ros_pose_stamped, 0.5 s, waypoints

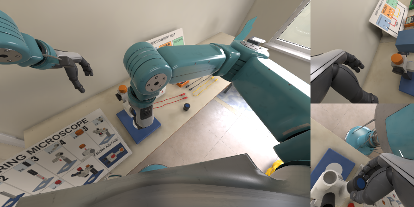R 337 23 279, 61 37 -70, -72 -11 -68, 38, tips 15 19 124, 20 72 125, 4 71 126. L 468 198 335, 0 0 -100, -100 9 0, 74, tips 15 -3 125, 21 -91 126, 4 -91 126. Base. Camera 133 -12 609, 56 -9 -82, -16 -99 0
right_pose: {position: {x: 0.3374, y: 0.0226, z: 0.2793}, orientation: {x: -0.733, y: 0.560, z: -0.141, w: 0.359}}
right_gripper: {position: 0.0377}
right_thumb: {thumb_x: 0.0150, thumb_y: 0.0190, thumb_z: 0.1243}
right_index: {index_x: 0.0205, index_y: 0.0721, index_z: 0.1253}
right_middle: {middle_x: 0.0036, middle_y: 0.0713, middle_z: 0.1256}
left_pose: {position: {x: 0.4677, y: 0.1982, z: 0.3345}, orientation: {x: -0.675, y: 0.737, z: 0.001, w: 0.001}}
left_gripper: {position: 0.0736}
left_thumb: {thumb_x: 0.0147, thumb_y: -0.0025, thumb_z: 0.1247}
left_index: {index_x: 0.0213, index_y: -0.0910, index_z: 0.1259}
left_middle: {middle_x: 0.0036, middle_y: -0.0912, middle_z: 0.1257}
base: {forward: 0.0000, left: 0.0000, turn_left: 0.000}

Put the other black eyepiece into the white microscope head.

right_pose: {position: {x: 0.3302, y: -0.0408, z: 0.2871}, orientation: {x: -0.729, y: 0.600, z: -0.133, w: 0.302}}
right_gripper: {position: 0.0591}
right_thumb: {thumb_x: 0.0150, thumb_y: 0.0092, thumb_z: 0.1243}
right_index: {index_x: 0.0205, index_y: 0.0836, index_z: 0.1253}
right_middle: {middle_x: 0.0036, middle_y: 0.0836, middle_z: 0.1256}
left_pose: {position: {x: 0.4676, y: 0.1982, z: 0.3343}, orientation: {x: -0.676, y: 0.737, z: 0.001, w: 0.002}}
left_gripper: {position: 0.0733}
left_thumb: {thumb_x: 0.0147, thumb_y: -0.0023, thumb_z: 0.1247}
left_index: {index_x: 0.0213, index_y: -0.0915, index_z: 0.1259}
left_middle: {middle_x: 0.0036, middle_y: -0.0921, middle_z: 0.1257}
base: {forward: 0.0001, left: -0.0002, turn_left: 0.000}
